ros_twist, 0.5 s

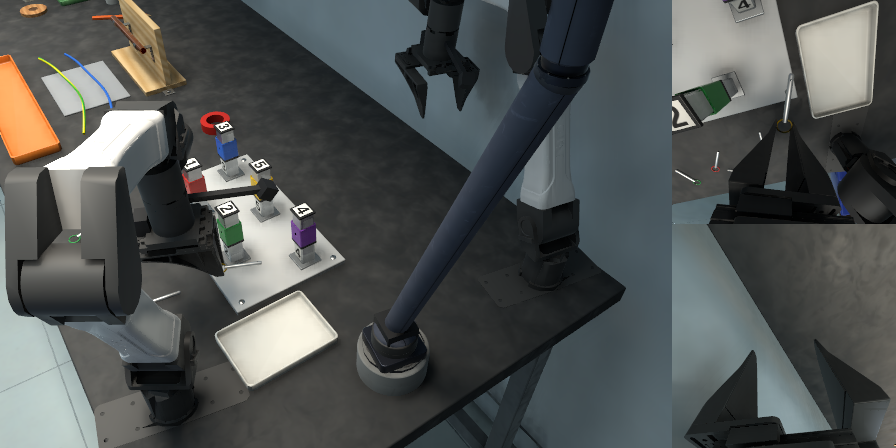R 397 -294 121, 5 1 -100, 5 100 1, 75. L 197 188 92, -4 -4 -100, -96 26 3, 19. Camera -415 258 733, 67 -28 -69, -38 -92 0

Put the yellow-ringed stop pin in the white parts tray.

right_twist: {linear: {x: 0.000, y: 0.000, z: 0.000}, angular: {x: 0.00, y: 0.00, z: 0.00}}
right_gripper: {position: 0.075}
left_twist: {linear: {x: -0.122, y: -0.101, z: -0.040}, angular: {x: 0.09, y: 0.07, z: -0.64}}
left_gripper: {position: 0.009}
